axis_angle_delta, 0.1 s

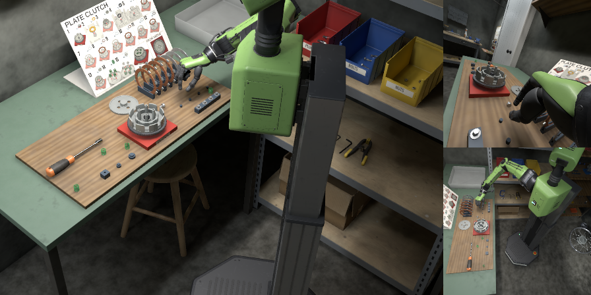R 350 -444 940, 27 39 -88, 88 28 39, 7, tips 15 29 125, 16 57 126, 7 44 74, -10 40 66. Base. Camera 10 1292 2317, 8 -72 -69, -99 -14 4

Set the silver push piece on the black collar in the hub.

position: 0.7 0.5 -0.7; rotation: 0.57 0.21 -0.79 9.7; gripper: 0.3; thumb: 0.0 0.4 -0.1; index: 0.1 -0.5 -0.2; middle: 0.0 0.0 -0.1; ring: 0.0 0.0 0.0
base: 0.0 0.0 0.0
